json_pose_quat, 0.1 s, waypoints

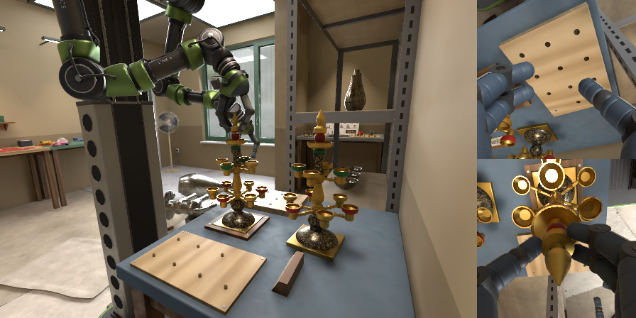R 400 3 299, -1 0 -100, -100 3 1, 22, tips 0 -20 145, 12 18 146, -12 19 146. L 305 241 168, 18 -10 -98, 51 86 0, 40, tips 0 29 145, 12 -28 147, -12 -28 146. Base. Camera 748 -556 333, -51 84 -19, 86 51 -3
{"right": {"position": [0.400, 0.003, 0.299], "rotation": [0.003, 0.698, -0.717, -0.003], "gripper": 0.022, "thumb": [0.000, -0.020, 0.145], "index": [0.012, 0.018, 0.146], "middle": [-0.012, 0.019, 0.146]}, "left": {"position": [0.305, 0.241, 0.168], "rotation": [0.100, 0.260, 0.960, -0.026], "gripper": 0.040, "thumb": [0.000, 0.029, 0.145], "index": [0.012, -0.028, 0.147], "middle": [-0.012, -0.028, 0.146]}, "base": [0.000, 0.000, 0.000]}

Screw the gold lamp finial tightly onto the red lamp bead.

{"right": {"position": [0.402, 0.002, 0.299], "rotation": [0.002, 0.447, -0.894, 0.000], "gripper": 0.007, "thumb": [0.000, -0.014, 0.143], "index": [0.012, 0.013, 0.145], "middle": [-0.012, 0.013, 0.144]}, "left": {"thumb": [0.000, 0.028, 0.145]}}
